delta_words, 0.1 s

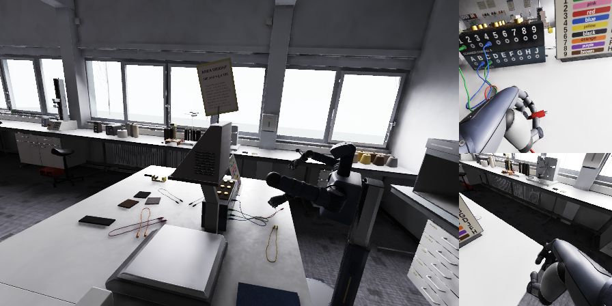R 594 539 1652, -46 88 -14, -12 10 99, 7, tips 18 32 107, 18 63 108, 7 44 74, -10 40 66, -22 39 60. L 388 729 1325, -5 88 46, 99 0 11, 1, tips 18 -34 106, 18 -57 107, 6 -43 65, -10 -41 58, -21 -40 53. Base. Camera 761, 2 25 97, 100 -7 0

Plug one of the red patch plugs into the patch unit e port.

R right 0 open 1t500500500i500500500m500500500r500500500l500500500 L left 8 up 22 near 6 ccw 6 tipright 1 close 1t500497498i500503498m500499499r500500499l500500500 B500500500
